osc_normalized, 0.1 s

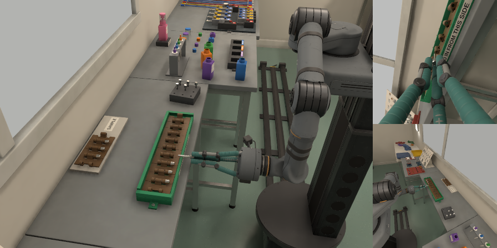R 486 393 36, 100 1 0, 1 -87 -49, 10. Base. Camera 380 1144 721, 14 -79 -59, -98 -18 0

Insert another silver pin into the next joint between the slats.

[0.018, -0.002, -0.004, 0.000, 0.000, 0.000, 0.99, 0.000, 0.000, 0.000]
